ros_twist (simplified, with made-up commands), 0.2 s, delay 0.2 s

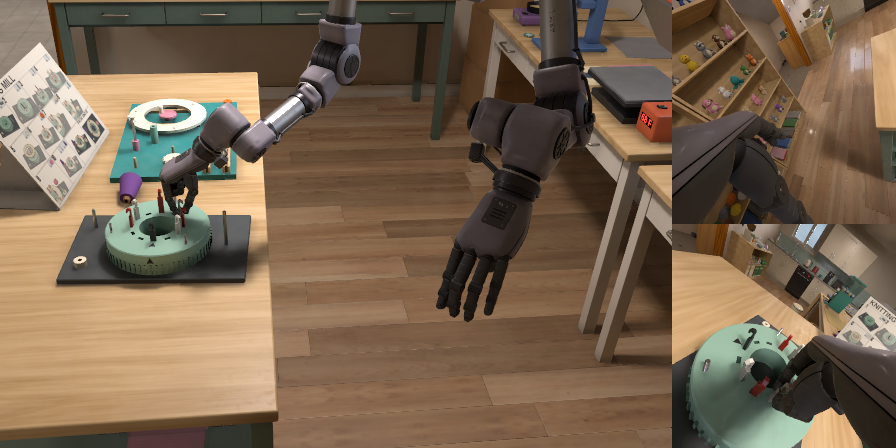R 484 -330 91, 6 0 -100, 70 -72 4, 0, tips 14 36 125, 21 54 126, 5 45 63, -12 43 55, -28 40 51. L 592 424 327, 0 0 -100, -100 0 0, 96, tips 15 12 123, 26 -105 124, 5 -106 125, -16 -106 122, -40 -102 103. Base. Camera 1349 760 947, -67 -51 -55, -62 78 3

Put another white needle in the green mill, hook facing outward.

right_twist: {linear: {x: 0.000, y: 0.000, z: 0.000}, angular: {x: 0.00, y: 0.00, z: 0.00}}
right_gripper: {position: 0.010}
right_thumb: {thumb_x: -0.002, thumb_y: -0.012, thumb_z: -0.002}
right_index: {index_x: 0.000, index_y: 0.012, index_z: 0.003}
right_middle: {middle_x: 0.000, middle_y: 0.000, middle_z: 0.026}
right_ring: {ring_x: -0.001, ring_y: -0.003, ring_z: 0.023}
right_little: {little_x: -0.002, little_y: -0.003, little_z: 0.018}
left_twist: {linear: {x: 0.000, y: 0.000, z: 0.000}, angular: {x: 0.00, y: 0.00, z: 0.00}}
left_gripper: {position: 0.096}
left_thumb: {thumb_x: 0.000, thumb_y: 0.000, thumb_z: 0.000}
left_index: {index_x: 0.000, index_y: 0.000, index_z: 0.000}
left_middle: {middle_x: 0.000, middle_y: 0.000, middle_z: 0.000}
left_ring: {ring_x: 0.000, ring_y: 0.000, ring_z: 0.000}
left_little: {little_x: 0.000, little_y: 0.000, little_z: 0.000}
cmd_vel: {linear: {x: 0.000, y: 0.000}, angular: {z: 0.00}}
